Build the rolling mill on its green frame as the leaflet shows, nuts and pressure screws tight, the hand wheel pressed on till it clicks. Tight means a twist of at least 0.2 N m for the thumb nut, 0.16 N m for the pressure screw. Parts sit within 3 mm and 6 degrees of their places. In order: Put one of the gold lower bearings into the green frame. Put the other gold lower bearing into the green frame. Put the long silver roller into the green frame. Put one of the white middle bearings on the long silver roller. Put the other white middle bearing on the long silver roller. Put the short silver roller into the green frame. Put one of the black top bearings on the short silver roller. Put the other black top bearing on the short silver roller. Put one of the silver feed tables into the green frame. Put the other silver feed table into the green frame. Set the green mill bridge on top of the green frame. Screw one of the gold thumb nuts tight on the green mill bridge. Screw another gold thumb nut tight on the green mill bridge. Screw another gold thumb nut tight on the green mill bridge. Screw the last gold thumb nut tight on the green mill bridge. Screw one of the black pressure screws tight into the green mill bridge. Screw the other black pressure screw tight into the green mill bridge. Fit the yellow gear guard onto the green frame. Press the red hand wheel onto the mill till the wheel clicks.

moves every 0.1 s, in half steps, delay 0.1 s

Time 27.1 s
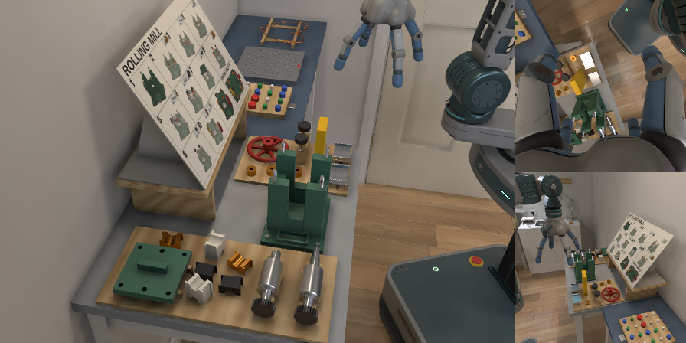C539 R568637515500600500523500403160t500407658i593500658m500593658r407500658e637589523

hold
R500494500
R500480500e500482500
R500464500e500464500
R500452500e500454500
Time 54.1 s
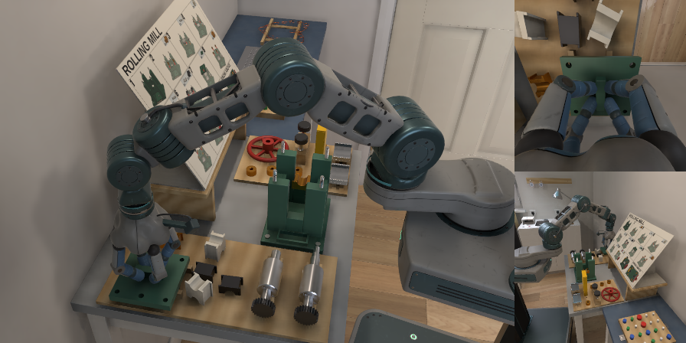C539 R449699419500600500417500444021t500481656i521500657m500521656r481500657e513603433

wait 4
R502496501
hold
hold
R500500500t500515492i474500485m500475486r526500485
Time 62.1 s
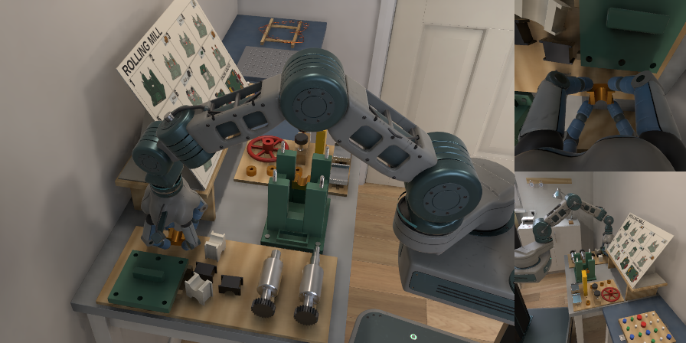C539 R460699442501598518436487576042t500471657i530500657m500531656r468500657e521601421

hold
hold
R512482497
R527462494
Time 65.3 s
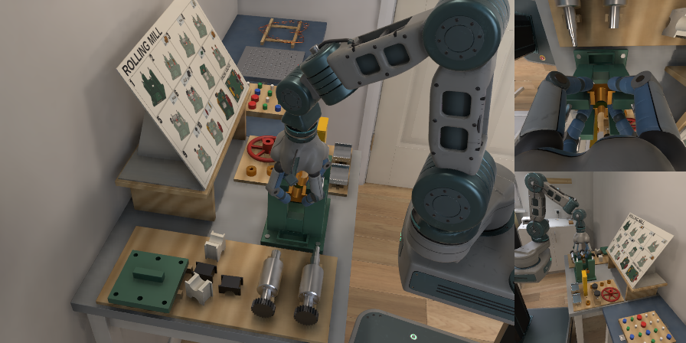C539 R522682456503599513446491583041t500471657i530500657m500531656r469500657e570574418

R500542500m503490496
R500530500m503490496
Ri489500496m503490497
Rm503490497
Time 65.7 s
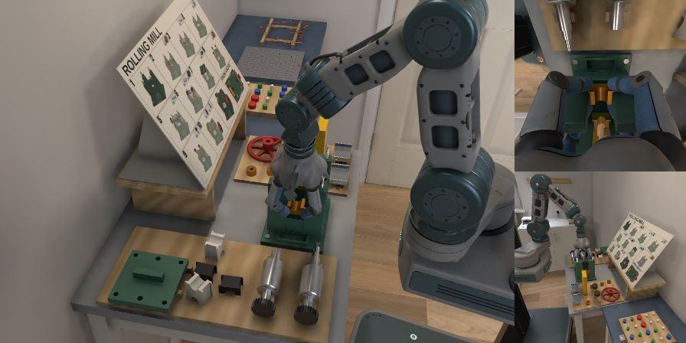C539 R522690456503599513446491583041t500471657i530500657m500531656r469500657e564576421

Rm503490497
Ri488500495m503490496
R500500500t500504498i491500496m502492497r508500497
Rt500501500i497500499m501497499r503500499
Rt500499500i501500500m500501500r499500500
Rt500497500i503500500m500503500r497500500
Rt500497500i503500500m500503500r497500500
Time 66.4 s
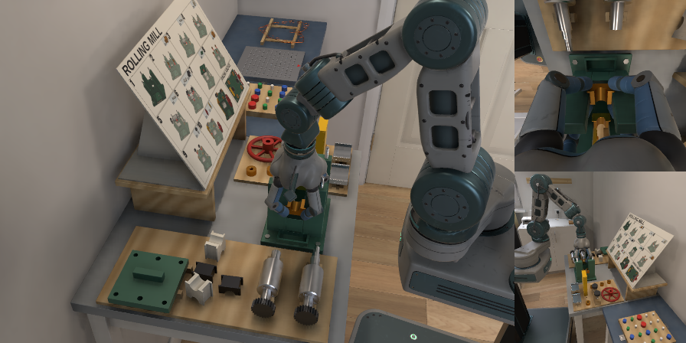C539 R522690456503599513446491583044t500469657i531500657m500533657r468500657e564576421

Rr497500500
R503496499r497500500
R503476499m500499500
R502452501r496500501
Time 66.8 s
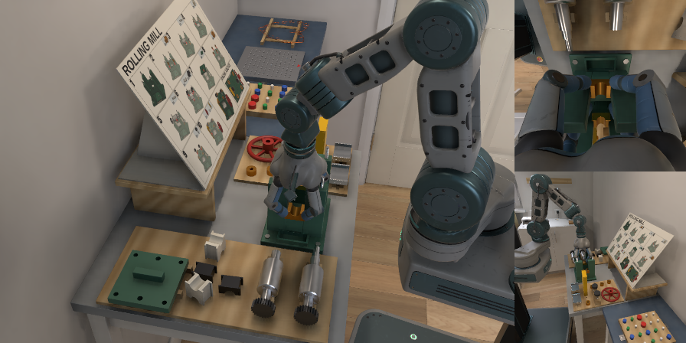C539 R522690456503599513446491583049t500467657i534500657m500535657r467500656e564575421

R500420500t500499500i501500500r497500501
R499402502t500498500m500501500r500500501
R500410500i502500500
R499432502t500498500m500502501
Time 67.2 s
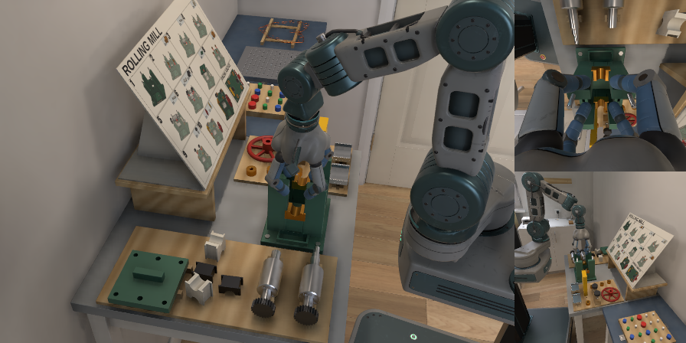C539 R522672456502599513446490583050t500466657i535500657m500534657r464500658e574574416

R497464501
R497488501
hold
R500500500
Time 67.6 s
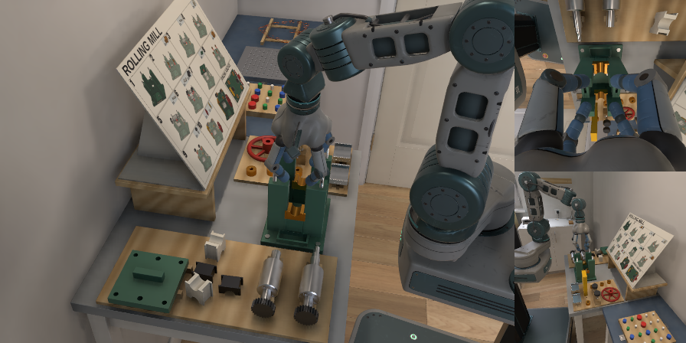C539 R522666456503599513446490583053t500464657i536500657m500536658r465500658e577573414

Rr499500500
Rt500497502i505500502m500503501r495500501
Rt500483505i522500505m500516504r479500503
Rt500468505i559500499m500537505r448500501
Rt500457500i569500488m500549500r426500486
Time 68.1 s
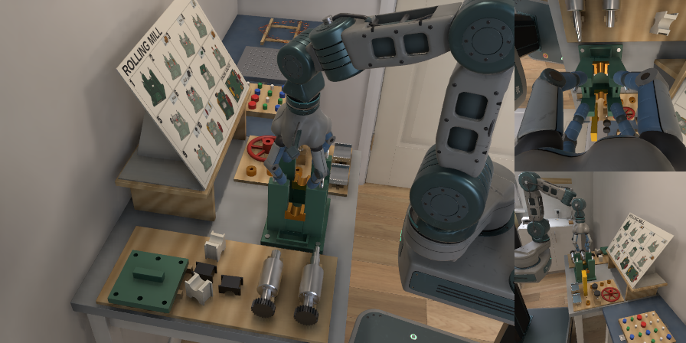C539 R522666456503599513446491583073t500453661i549500661m500545660r452500660e577573414

Rt500462496i558500481m500542496r435500478
Rt500475495m500525494
Ri515500490r483500487
Ri511500492r493500494
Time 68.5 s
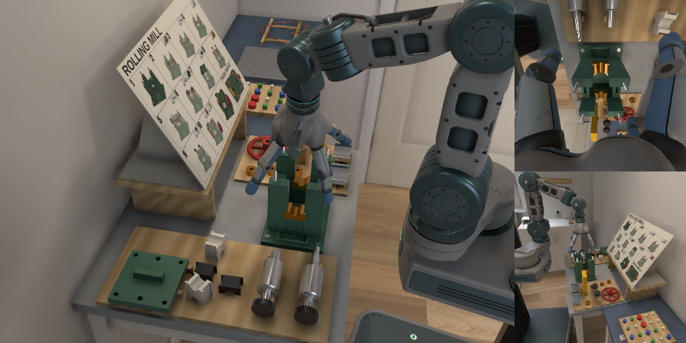C539 R522666456503599513446491583160t500409658i615500645m500592658r381500642e577573414

hold
R505502489500496500500t500511500m500488500
R515506467498490499500t500512500i502500498
R521504435496478498500t500510500m500489500
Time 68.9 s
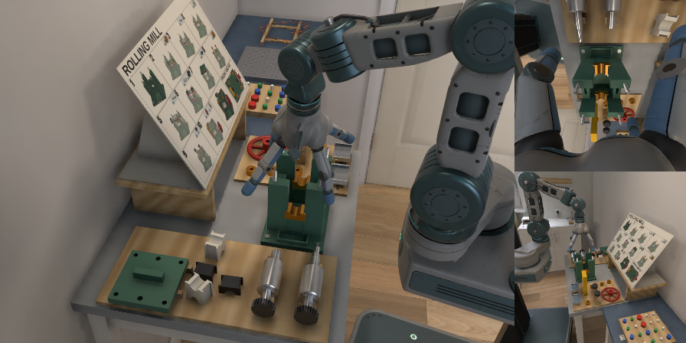C539 R523666455503599513444491582155t500414658i624500639m500587658r376500638e578573414

R522494402493462497500t500510499m500489499
R516488382491448496500t500511500m500489500e553500465
R506488375488440497500t500511500m500489500
R500514384488438497500t500511500m500488500
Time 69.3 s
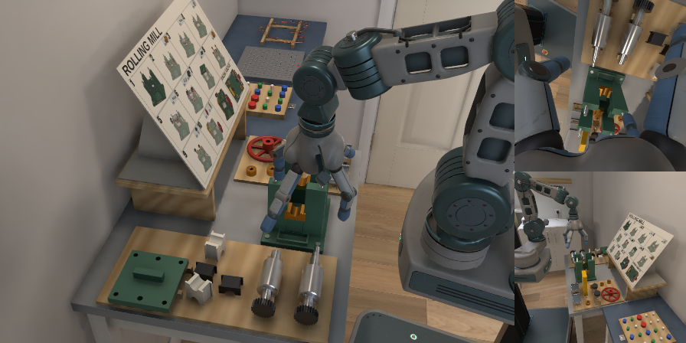C539 R526665433501600508422496562127t500427658i624500638m500573658r376500638e588573408

R496556408487438499500t500511500m500488500
R500594436489448500500t500511500m500489500
R507614466491464500500t500511500m500488500
R508608486495480502500t500512500m500488500e439510503
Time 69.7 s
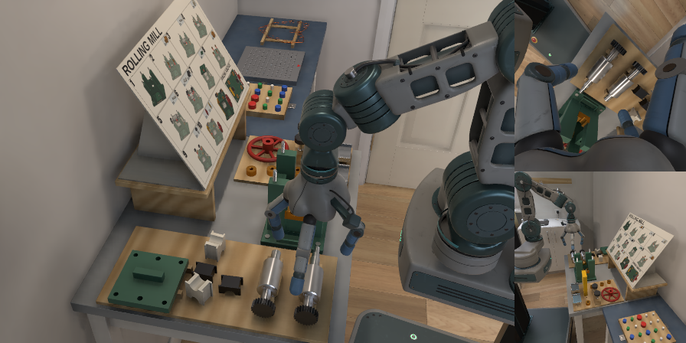C539 R526679415501600502403500526100t500441658i624500638m500560658r376500638e587573406

R505584498497492501500t500512500m500488500e449514501
R504550500t500512500m500488500e469512501
R501522503499500502500t500513500m500488500
Rt500506500m500489500
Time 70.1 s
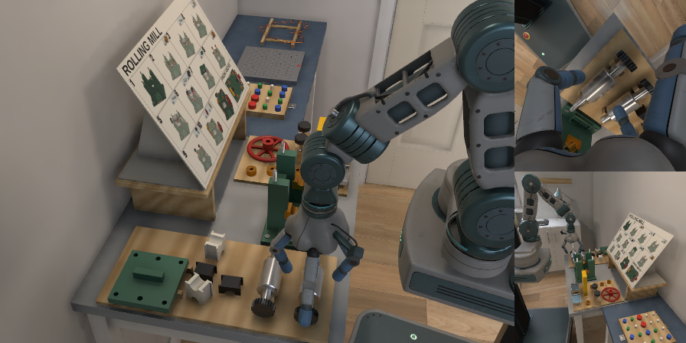C539 R527694414501600500402501520070t500457658i624500638m500546658r376500638e576576407

Rt500505500m500494500
Rt500503499m500497499
Rt500507498i498500501m500493498r502500501
Rt500501500i500500499m500499500r500500499
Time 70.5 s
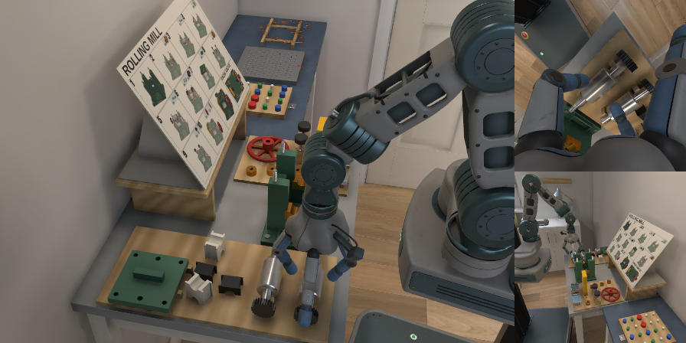C539 R527694415500600500402500520054t500464657i624500638m500537657r376500638e576576407

R500508500t500498501i501500499r499500499
R500524500t500497501m500502501
R500534500
R500536500
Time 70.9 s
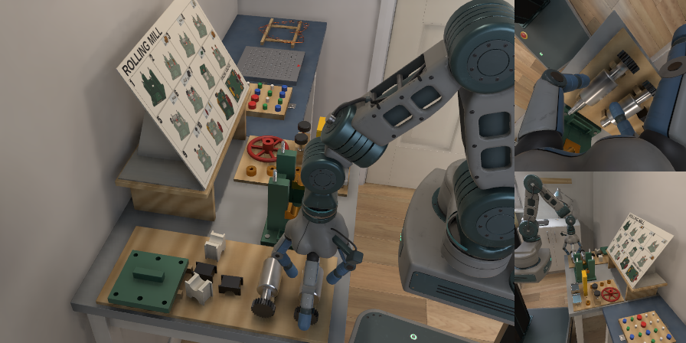C539 R527696415500600500402500520053t500464658i624500638m500536657r376500638e574576408

R500532500
R500528500e485514500
R500518500
R502508501
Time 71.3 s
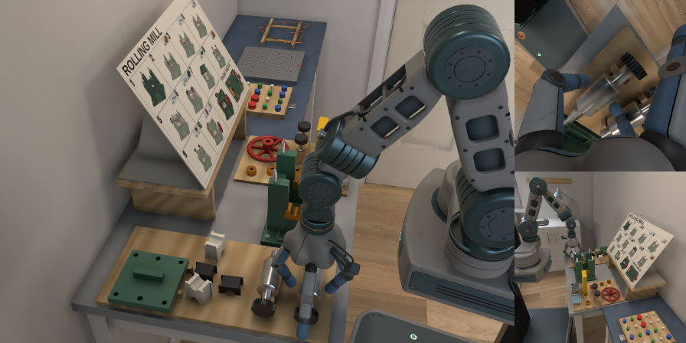C539 R527704414500600500402500520054t500464658i625500637m500536658r376500638e568579408

hold
hold
Rt500506500m500495500
hold
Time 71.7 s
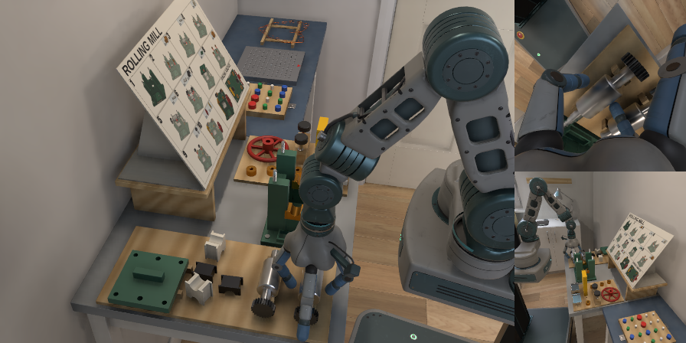C539 R527705415500600500402500520054t500464658i625500637m500536658r376500638e567580408

Rt500506500m500495500
Rt500506500m500495500
Rt500506500m500495500
Rt500501500m500495500
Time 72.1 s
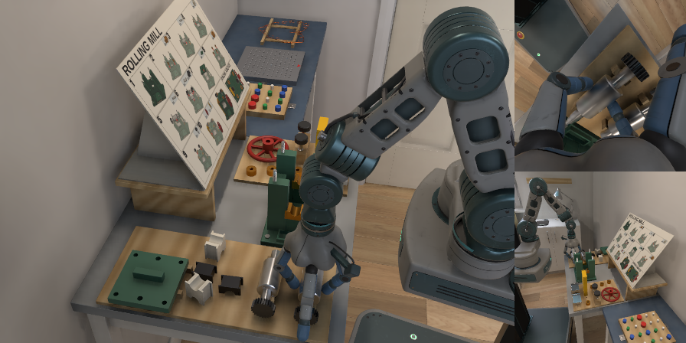C539 R527705415500600500402500520041t500471658i625500637m500531658r376500638e567580408

Rt500506497i499500501m500493497r501500501
R500500500t500516492i494500505m500478489r505500505
Rt500525487i493500506m500465480r507500506
Rt500527485i493500506m500462476r507500506
Rt500526486i493500505r507500505
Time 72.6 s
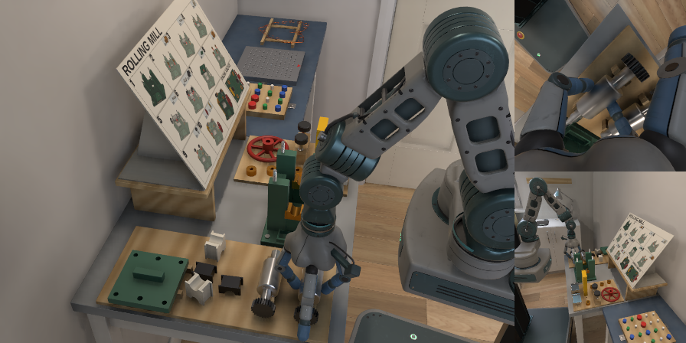C539 R527705415500600500402500520035t500474657i620500641m500528657r379500641e567580408

Ri493500505r507500505
Ri493500505r507500505
Ri493500505r507500505
Ri493500505r507500505
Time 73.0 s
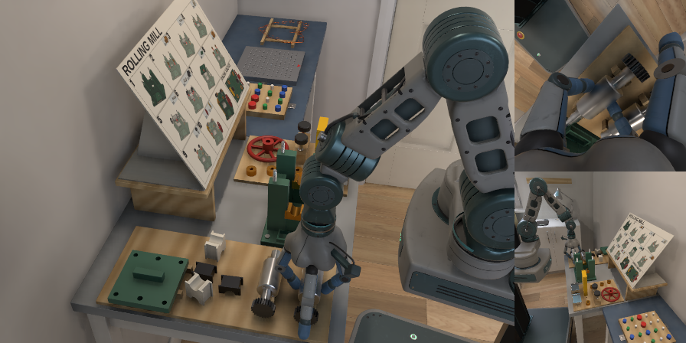C539 R527705415500600500402500520035t500474656i612500647m500528657r388500647e567580408

Rt500525487i493500504r507500504
Ri493500504r507500504
hold
Ri495500503r507500504
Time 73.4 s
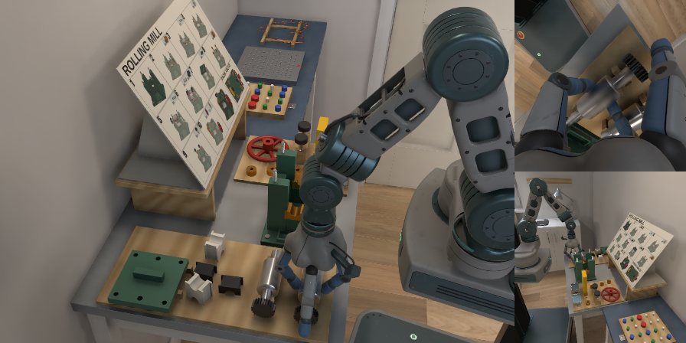C539 R527705415500600500402500520035t500474657i604500653m500528657r391500650e567580408

hold
R497496501
hold
hold
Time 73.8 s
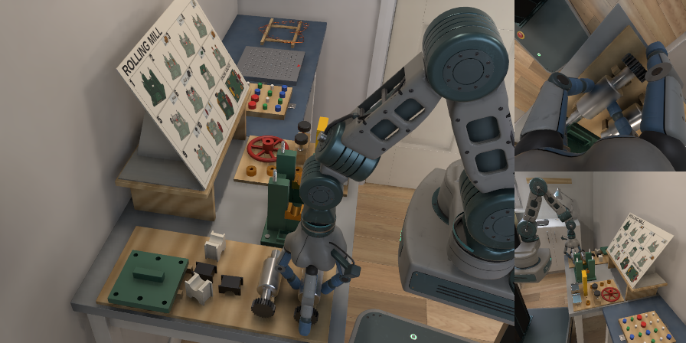C539 R527705415500600500402500520035t500474657i599500656m500528657r391500650e567580408

hold
R498482499
R498468499i501500499m500462476
R500460500
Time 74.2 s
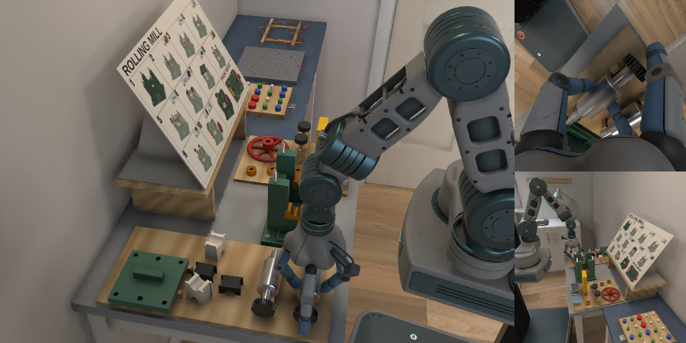C539 R527703414500600500402500520035t500474657i599500656m500528657r391500650e568580408

R502460501
R502466501i498500501r507500504
hold
hold
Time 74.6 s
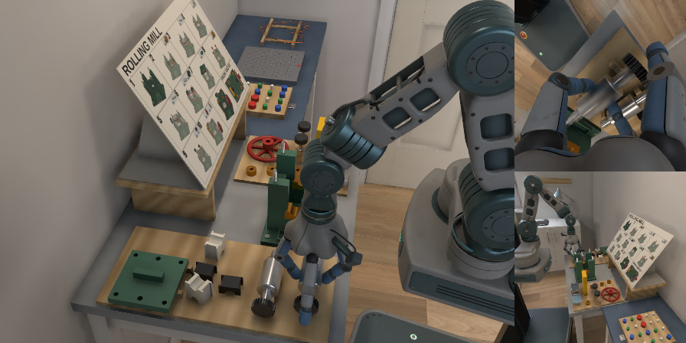C539 R527697415500600500402500520035t500474657i599500655m500528657r391500650e574577407

hold
hold
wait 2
R502496501
hold
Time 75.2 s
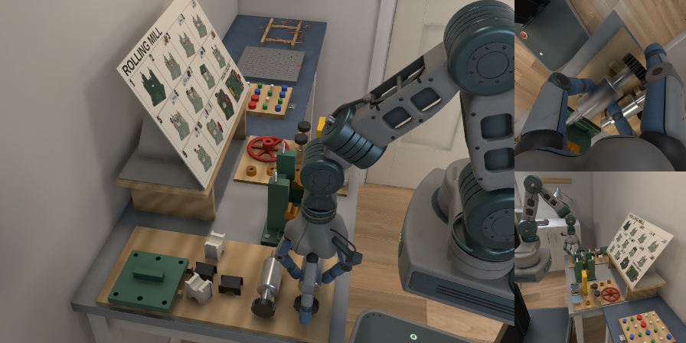C539 R527697415500600500402500520035t500474657i597500656m500528657r391500650e574577407

hold
hold
R496474505
R491448509
R486418516
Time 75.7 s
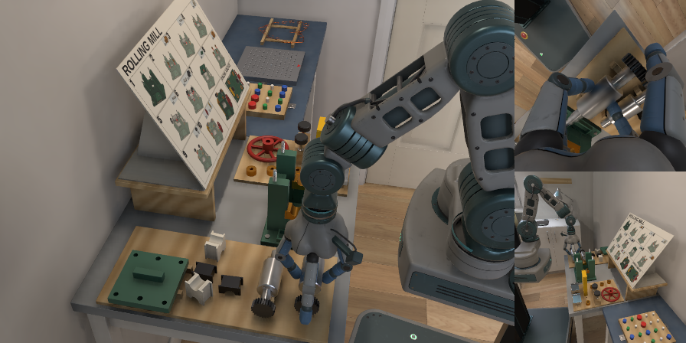C539 R527696415500600500402500520035t500474657i597500656m500528657r391500650e575577407

R483398523
R483386534
R485386544
R489392559
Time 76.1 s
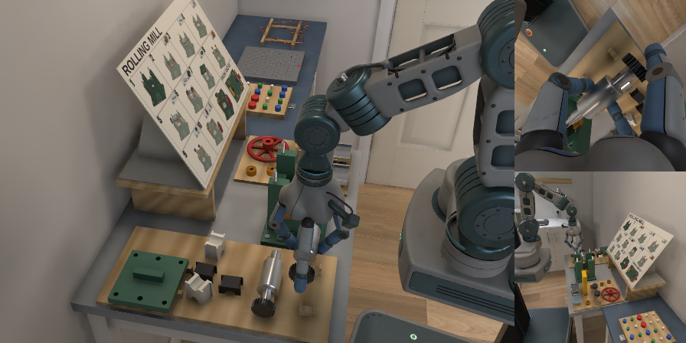C539 R524677419500600500402500520035t500474657i597500656m500528657r391500650e584574407

R495402574
R500426592
R505452605
R506486613
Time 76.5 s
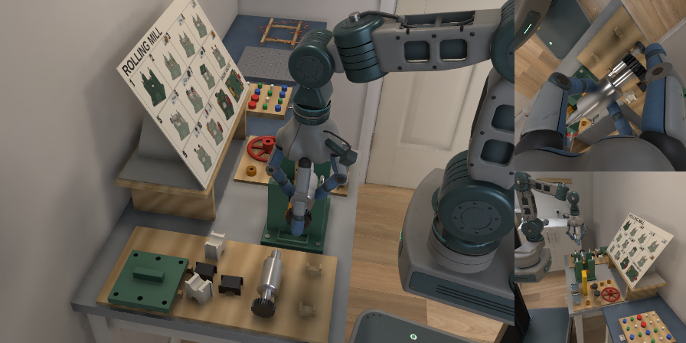C539 R523658434500600500402500519035t500474657i597500656m500528657r391500650e587573407

R508514613
R505542605
R504554594t500524488m500461475r507500504
R501550571
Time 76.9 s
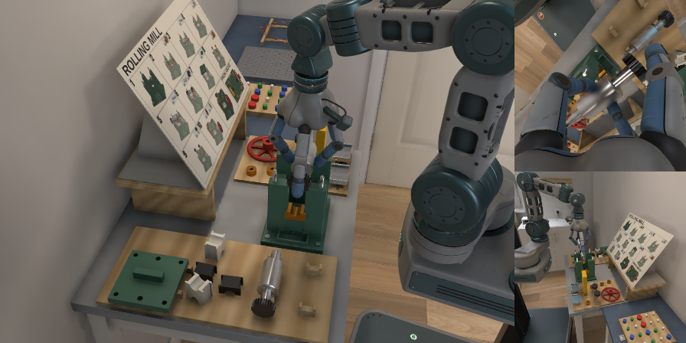C539 R524660458500600499402500519035t500474657i597500656m500528657r391500650e578573415

R501534547
R501516522
hold
hold
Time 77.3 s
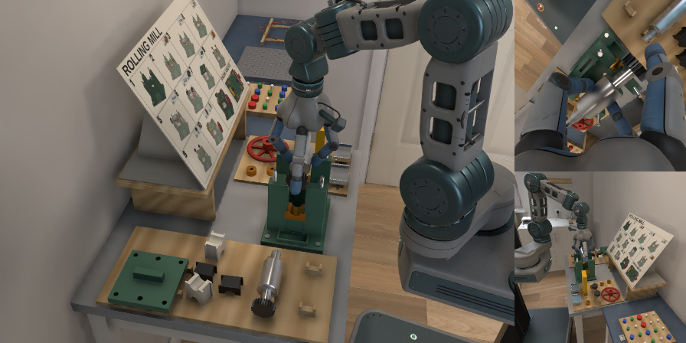C539 R524669469500600499402500520035t500474657i597500656m500528657r391500650e570574422

hold
hold
R501498498
R501506498
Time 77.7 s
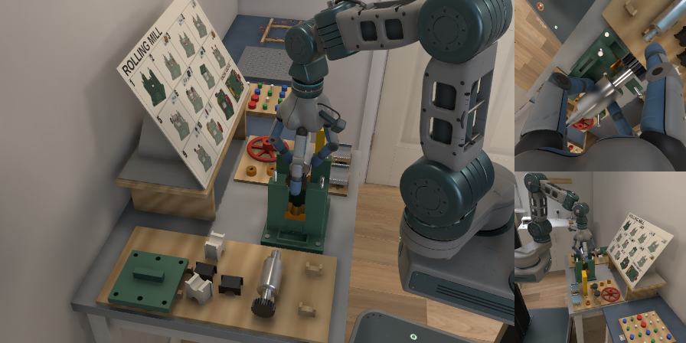C539 R524669469500600500402500520035t500474657i597500656m500528657r391500650e570574422

R501512498
R500518500
R500528500
R501538498
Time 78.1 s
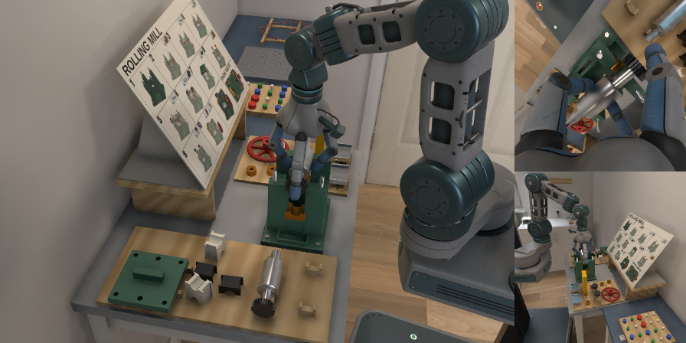C539 R524673468500600500402500520035t500474657i597500656m500528657r391500650e569574423

R500542500
R502540501
R502536501
R500530500
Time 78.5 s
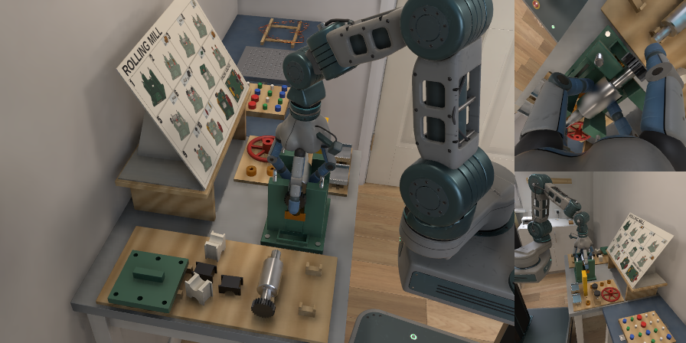C539 R524683468500600500402500520035t500474657i597500656m500528657r391500650e565576427

R501516498
hold
Re507510494
Re506510496
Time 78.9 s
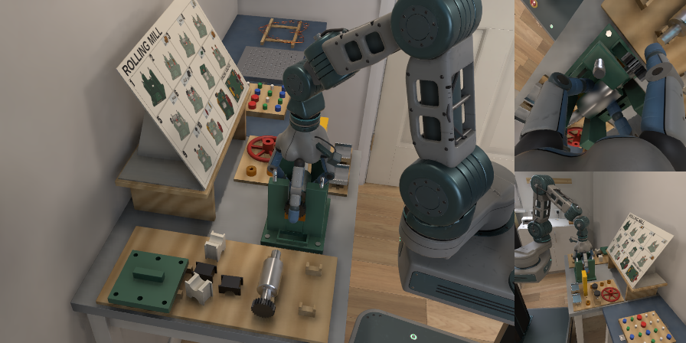C539 R524688468500600500402500520035t500474657i597500656m500527657r391500650e563576429

hold
Re505508498
Re505508498
Re505508498
R500500500t500513495m500479490r504500502
Rt500499500m500499500r499500500
